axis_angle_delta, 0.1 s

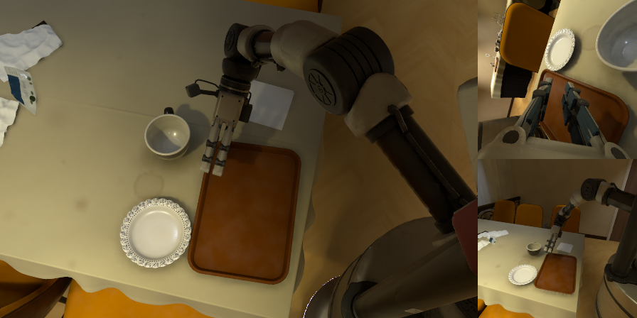R 230 474 867, -78 11 -61, 62 11 -77, 28. Camera -139 312 1813, 38 11 -92, 22 -97 -2

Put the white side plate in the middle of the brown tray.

position: -2.7 2.9 -1.8; rotation: -0.28 0.46 -0.84 9.5
